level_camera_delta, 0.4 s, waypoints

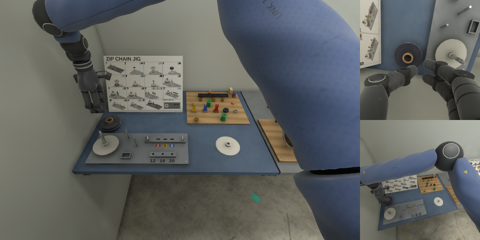R -348 437 556, -1 100 0, 8 0 -100, 9, tips 0 -16 177, 15 15 178, -15 16 178. Base. Head -5 43. Camera 595, 0 68 73, 100 0 0

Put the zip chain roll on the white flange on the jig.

R500499499500500500493t500500500i500499500m500499500 B500500500 E500501
